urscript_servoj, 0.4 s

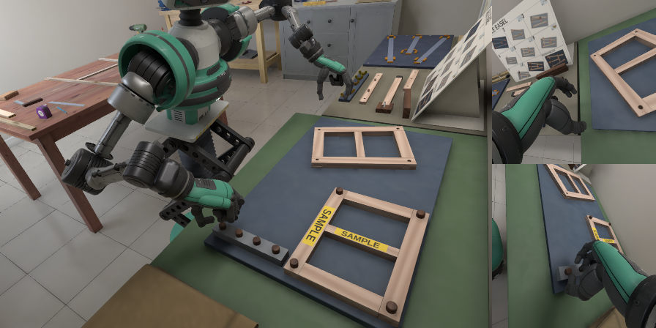R joints -26 41 56 123 88 -89 -46, 320 -438 57, 1 0 -100, 76 65 0, 14, tips 17 26 107, 17 68 108, 6 43 74, -10 40 66, -21 39 60. L joints 119 68 -114 137 52 -67 92, 460 164 93, 4 -18 -98, -98 -18 -1, 64, tips 15 -7 124, 24 -86 125, 7 -86 125, -10 -41 66, -21 -39 60. Torso joints 190. Base. Camera 604 -827 519, -38 73 -56, 92 37 -13
servoj([-0.4512, 0.7154, 0.9849, 2.1387, 1.5406, -1.5563, -0.7996]) # right
rq_move(217) # right
set_thumb([0.017, 0.026, 0.107]) # right
set_index([0.017, 0.068, 0.108]) # right
set_middle([0.006, 0.043, 0.074]) # right
set_ring([-0.010, 0.040, 0.066]) # right
set_little([-0.021, 0.039, 0.060]) # right
servoj([2.0852, 1.1925, -1.9839, 2.3929, 0.9072, -1.1630, 1.6082]) # left
rq_move(85) # left
set_thumb([0.015, -0.007, 0.124]) # left
set_index([0.024, -0.086, 0.125]) # left
set_middle([0.007, -0.086, 0.125]) # left
set_ring([-0.010, -0.041, 0.066]) # left
set_little([-0.021, -0.039, 0.060]) # left
set_torso([0.190])
set_base([0.000, 0.000, 0.0000])

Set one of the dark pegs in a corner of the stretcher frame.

servoj([-0.4514, 0.7160, 0.9687, 2.1291, 1.5306, -1.5522, -0.8106]) # right
rq_move(216) # right
set_middle([0.005, 0.043, 0.074]) # right
set_ring([-0.010, 0.041, 0.066]) # right
set_thumb([0.016, -0.007, 0.124]) # left
set_ring([-0.010, -0.041, 0.067]) # left
set_little([-0.021, -0.039, 0.059]) # left
set_base([0.000, 0.000, 0.0001])
